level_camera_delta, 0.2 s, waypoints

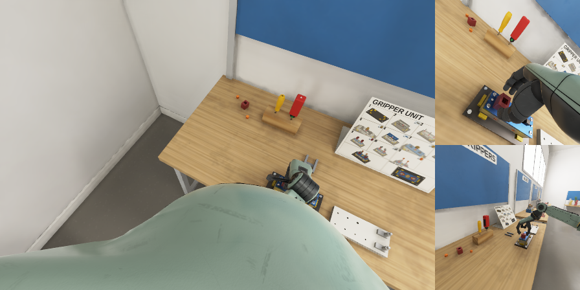R 298 842 328, 1 100 -1, 48 1 88, 48, tips 19 22 149, 31 90 150, 8 90 150, -13 49 80. Base. Camera 942, 0 86 51, 100 0 0

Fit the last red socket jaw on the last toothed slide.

R487488511500497500499t500499500i500500500m500500500r500500500 B500500500
